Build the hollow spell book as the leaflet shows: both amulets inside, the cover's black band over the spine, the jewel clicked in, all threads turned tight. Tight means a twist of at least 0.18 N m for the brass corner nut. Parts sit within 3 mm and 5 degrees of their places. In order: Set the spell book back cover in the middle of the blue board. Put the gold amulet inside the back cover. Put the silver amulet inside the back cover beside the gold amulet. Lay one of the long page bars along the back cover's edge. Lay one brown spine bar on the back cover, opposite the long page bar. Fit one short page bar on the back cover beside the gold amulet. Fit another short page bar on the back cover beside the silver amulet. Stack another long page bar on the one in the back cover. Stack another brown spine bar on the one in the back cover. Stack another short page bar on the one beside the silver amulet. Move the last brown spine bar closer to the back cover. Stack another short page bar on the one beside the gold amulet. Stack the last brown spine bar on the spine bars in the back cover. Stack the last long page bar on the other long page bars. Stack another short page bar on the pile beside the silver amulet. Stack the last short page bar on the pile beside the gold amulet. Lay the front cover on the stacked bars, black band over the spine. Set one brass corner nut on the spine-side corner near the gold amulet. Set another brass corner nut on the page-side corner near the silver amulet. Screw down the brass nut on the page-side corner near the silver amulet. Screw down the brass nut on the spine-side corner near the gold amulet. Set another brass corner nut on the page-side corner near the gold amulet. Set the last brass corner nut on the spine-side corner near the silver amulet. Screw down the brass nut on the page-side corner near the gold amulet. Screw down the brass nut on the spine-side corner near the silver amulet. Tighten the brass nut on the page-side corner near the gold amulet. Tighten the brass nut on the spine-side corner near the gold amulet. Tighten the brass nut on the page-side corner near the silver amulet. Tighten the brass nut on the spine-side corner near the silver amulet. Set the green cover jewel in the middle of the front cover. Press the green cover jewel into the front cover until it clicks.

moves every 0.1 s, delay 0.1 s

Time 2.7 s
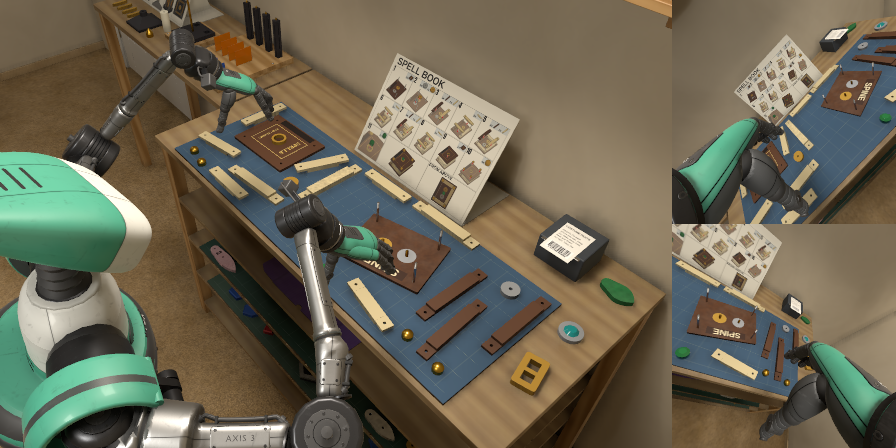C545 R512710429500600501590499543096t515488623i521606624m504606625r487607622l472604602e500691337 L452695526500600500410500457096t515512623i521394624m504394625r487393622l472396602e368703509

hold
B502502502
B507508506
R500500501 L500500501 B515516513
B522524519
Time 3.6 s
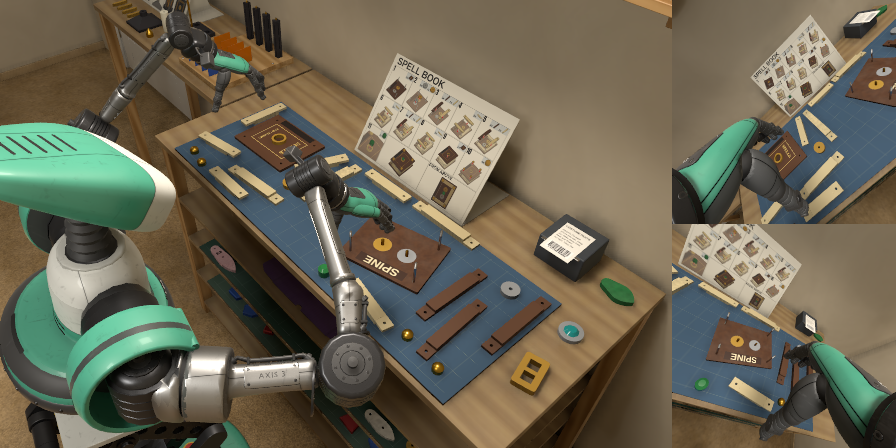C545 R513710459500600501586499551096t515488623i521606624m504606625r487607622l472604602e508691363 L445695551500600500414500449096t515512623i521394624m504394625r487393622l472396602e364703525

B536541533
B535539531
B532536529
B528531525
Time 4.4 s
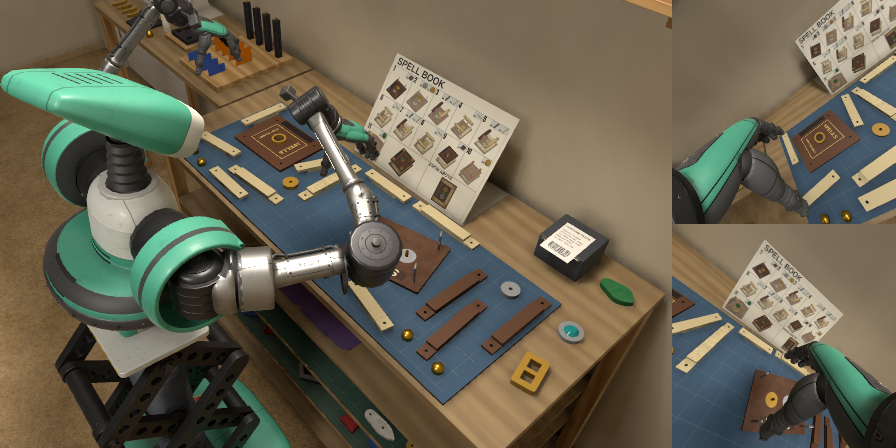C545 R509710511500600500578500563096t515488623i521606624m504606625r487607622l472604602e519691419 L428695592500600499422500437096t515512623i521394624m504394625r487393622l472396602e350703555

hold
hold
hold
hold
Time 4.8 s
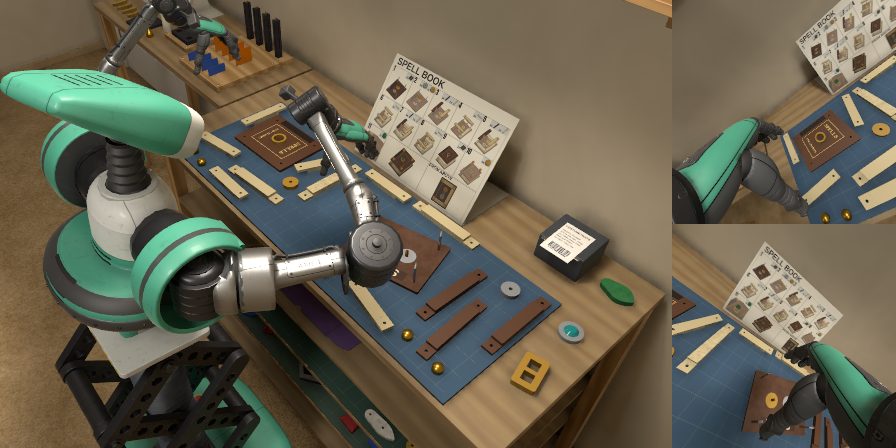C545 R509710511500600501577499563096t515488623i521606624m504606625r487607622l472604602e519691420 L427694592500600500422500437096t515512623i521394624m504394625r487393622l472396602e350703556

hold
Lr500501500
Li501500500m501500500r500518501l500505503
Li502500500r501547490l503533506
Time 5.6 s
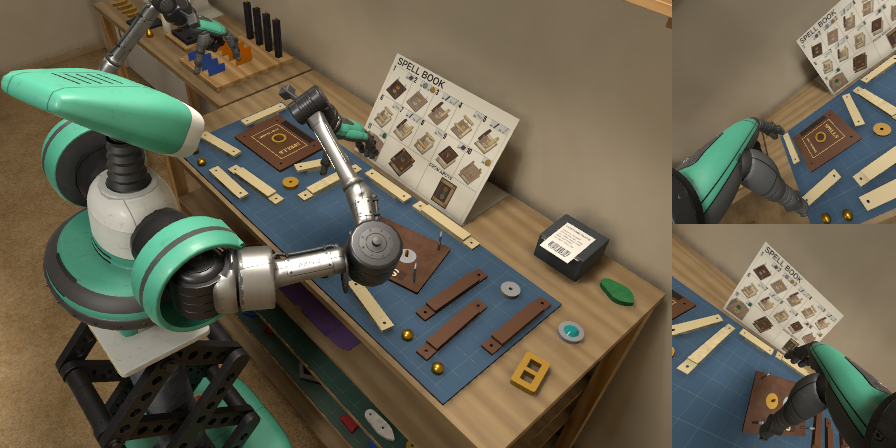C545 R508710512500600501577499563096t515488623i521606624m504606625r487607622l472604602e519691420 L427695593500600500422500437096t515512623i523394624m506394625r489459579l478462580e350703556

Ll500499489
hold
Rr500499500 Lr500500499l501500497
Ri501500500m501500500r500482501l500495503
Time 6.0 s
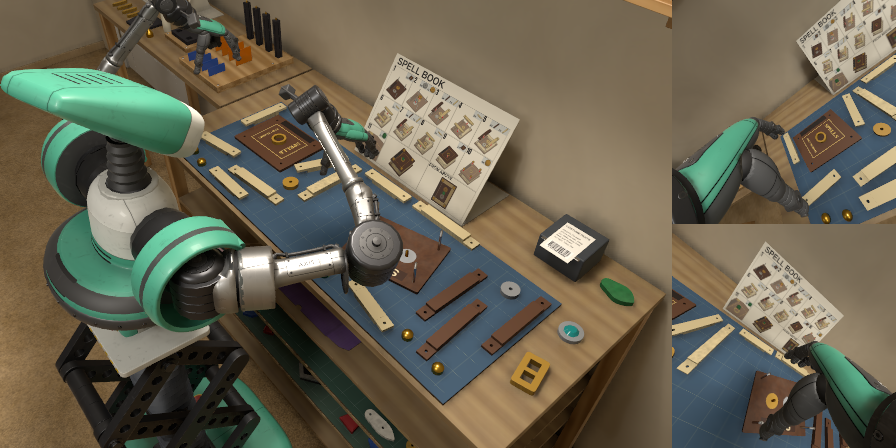C545 R509710512500600501577499563096t515488623i521606624m504606625r487607622l472604602e519691420 L427695593500600500422500437096t515512623i523394624m506394625r490460567l478461561e350703556

Ri502500500r501452490l503467506
Ri502500500m502500500r502438461l507440489
Rr502457449l507443460
Rr501483462l502471455
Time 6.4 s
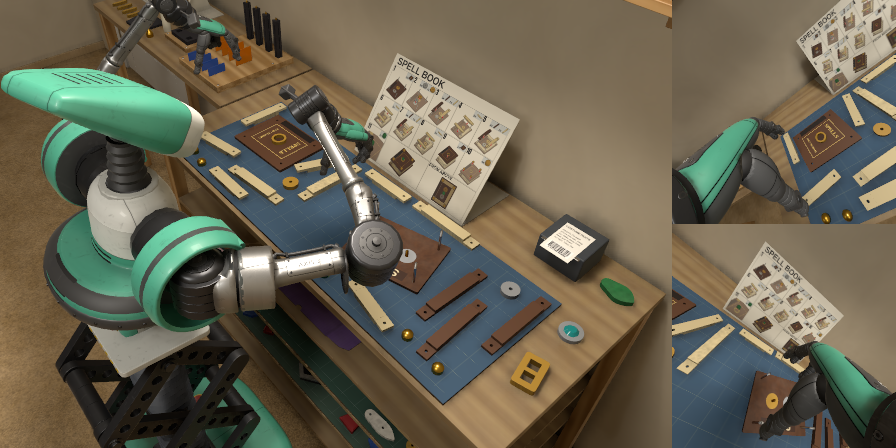C545 R509710512500600501577499563096t515488623i523605624m506606625r489547597l477554601e519691420 L427695593500600500422500437096t515512623i523394624m506394625r490460566l479461559e350703556

Rr501498481l500496471
Rl500501489
Rr500500495l501500495
R499500500500500501500
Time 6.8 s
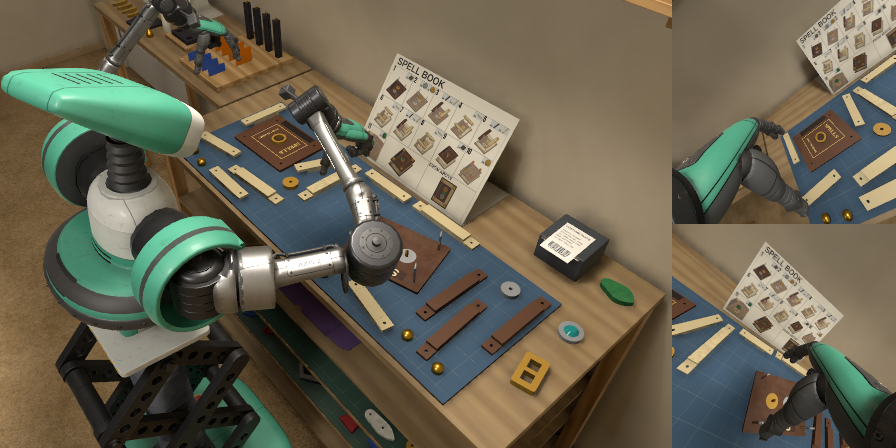C545 R508710512500600501577499563096t515488623i523606624m506606625r490540568l478539561e519691420 L427695593500600500422500437096t515512623i523394624m506394625r490460566l479461559e350703556

R497501502501500503500r500500499
R494503504503501506500e500500499
R491505505505502509500e501499496
R487505507506503513500e501500496
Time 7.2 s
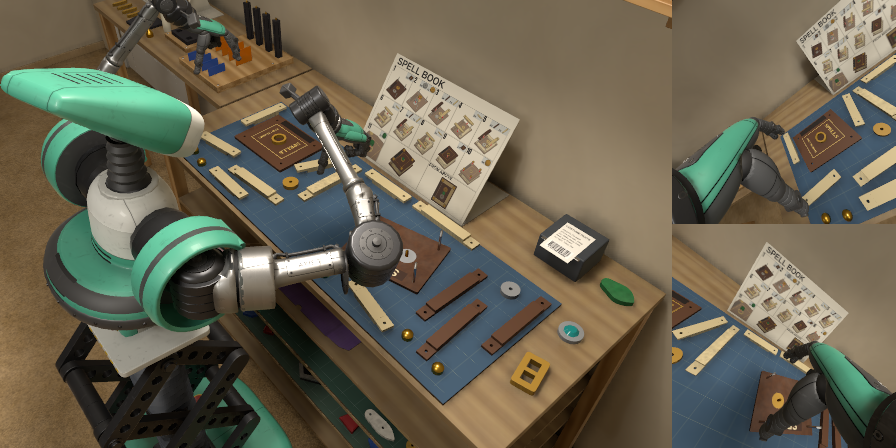C545 R506711513494600504578502563096t515488623i523606624m506606625r490540566l479539559e519691420 L427695593500600500422500437096t515512623i523394624m506394625r490460566l479461559e350703556

R483506509507504517500e501501496
R480506511508505521500e501501495
R477504512509507525500e501502494
R474501512509509530500e501502493
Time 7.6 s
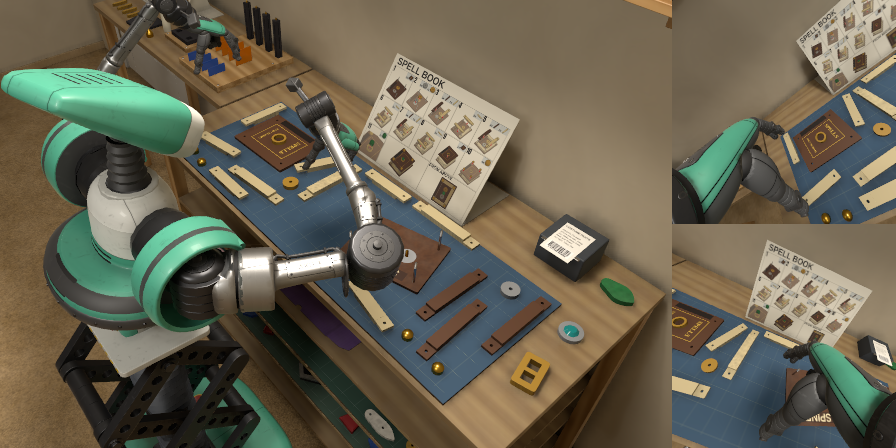C545 R498714518468594516579517559096t515488623i523606624m506606625r490540566l479539559e519691419 L427695593500600500422500437096t515512623i523394624m506394625r490460566l479461559e350703556

R472497513509511534500e502502491
R473492514509514538500e502503491
R475486514508517543500e502503489
R480479515506520548500e501503490
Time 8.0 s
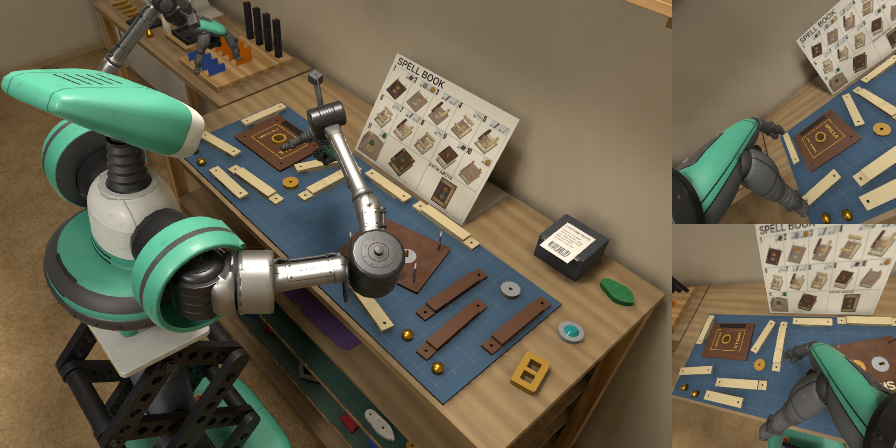C545 R485710525431563536571550549096t515488623i523606624m506606625r490540566l479539559e520692416 L427695593500600500422500437096t515512623i523394624m506394625r490460566l479461559e350704556

R486473516504523553500e501503489
R496467516502525557500e501503488
R507463517500526561500e501503489
R517463517498526564500e501503490
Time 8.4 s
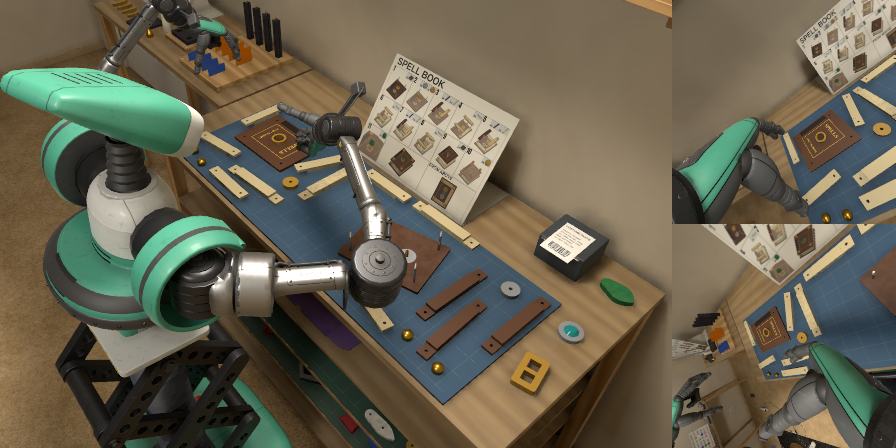C545 R480698532421507561536586537096t515488623i523606624m506606625r490540566l479539559e520693411 L427695593500600500422500437096t515512623i523394624m506394625r490460566l479461559e350703556

R524465517496525565500e501503492
R527468516494522566500e500502497
R526473516493519567500e500501501
R524481517491516567500e499501507
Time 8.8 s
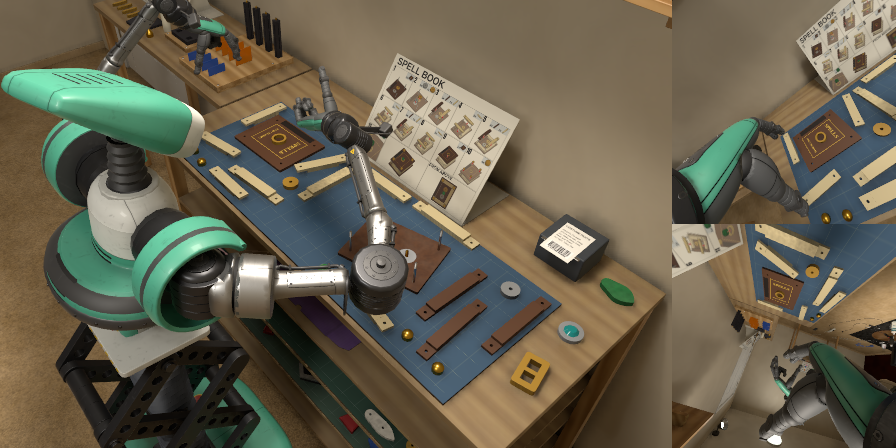C545 R493679541479452585451580533096t515488623i523606624m506606625r490540566l479539559e521694408 L427694593500600500422500437096t515512623i523394624m506394625r490460566l479461559e350703556

R523492518490514568500e499501509
R524501517489514568500
R524514515486515567500
R523524513485516567500
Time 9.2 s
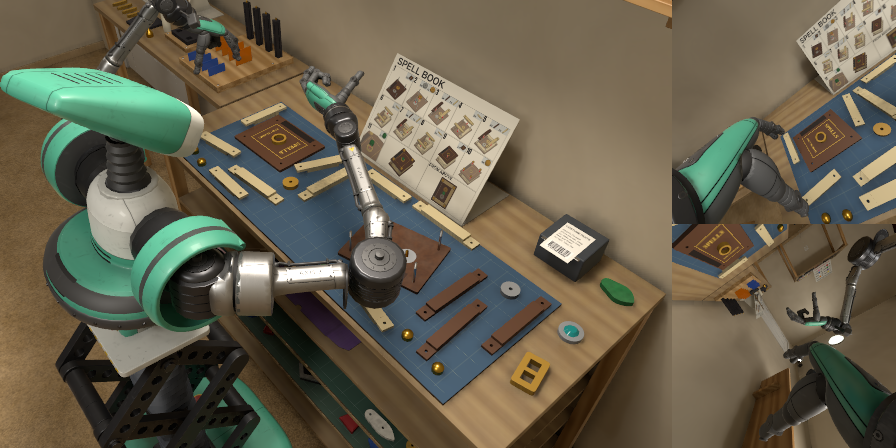C545 R506678549539477589410509542096t515488623i523606624m506606625r490540566l479539559e520694412 L427695593500600500422500437096t515512623i523394624m506394625r490460566l479461559e350703556

R521535510484518567500e499496510
R519546507483521566500e498491513
R518550502482526563500e498485513
R518552495482530558500e497480514
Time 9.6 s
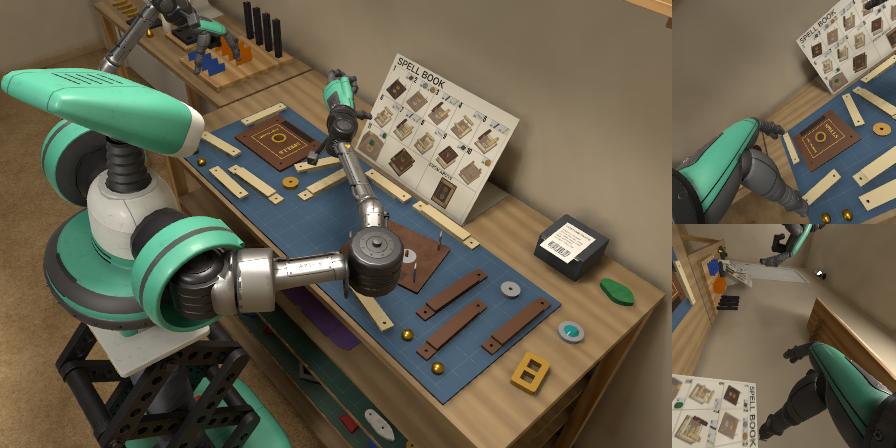C545 R515697552552546572451447569096t515488623i523606624m506606625r490540566l479539559e520692417 L427695593500600500422500437096t515512623i523394624m506394625r490460566l479461559e350703556

R520551488483534552500e496477513
R521544481485538546500e495475512
R521538475486542539500e494474511
R522533469488544533500e493474512
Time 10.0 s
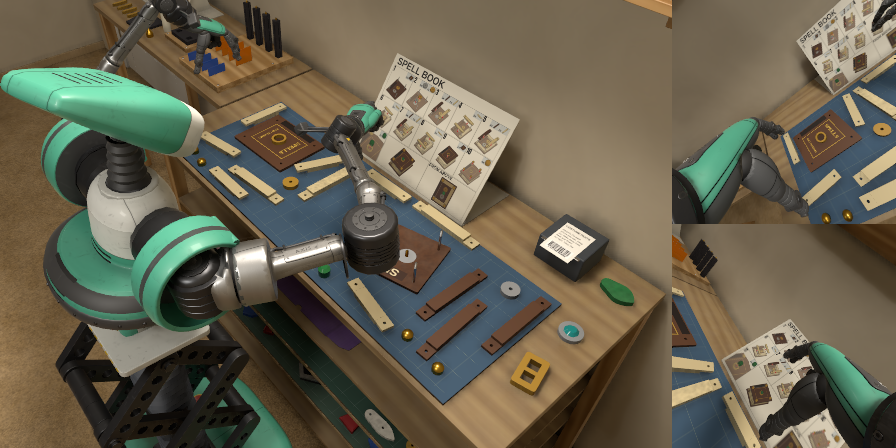C545 R523720544526590535534458584096t515488623i523606624m506606625r490540566l479539559e518683422 L427695593500600500422500437096t515512623i523394624m506394625r490460566l479461559e350703556

R521525465490545527500e492473511
R520519462491546522500e492476509
R518512461492545517500e491479508
R516507460493543513500e491479507 Le501503500
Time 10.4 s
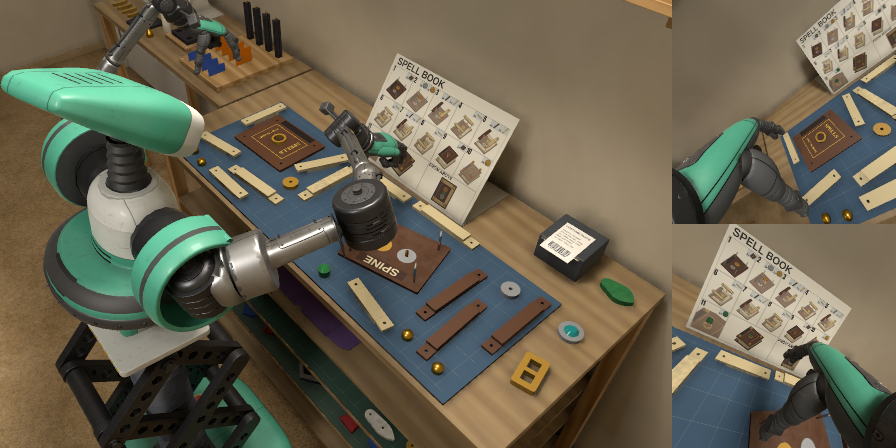C545 R531731528503599513589491544096t515488623i523606624m506606625r490540566l479539559e515673425 L427695593500600500422500437096t515512623i523394624m506394625r490460566l479461559e350703556

R514503460494541509500e491480507
R512498463494539505500e491482505
R510493466495535502500e491482504
R507492468495531501500e492485504
